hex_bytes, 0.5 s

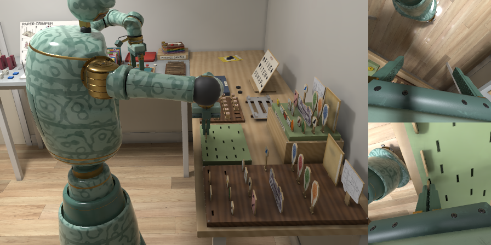R 72 702 1245, 0 100 0, 100 0 0, 3. L -226 528 1540, 0 100 0, -42 0 91, 110. Base. Camera 748, -1 47 88, 100 2 0

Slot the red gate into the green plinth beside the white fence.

7F980B928800800800FFE800800800800800800000800800800
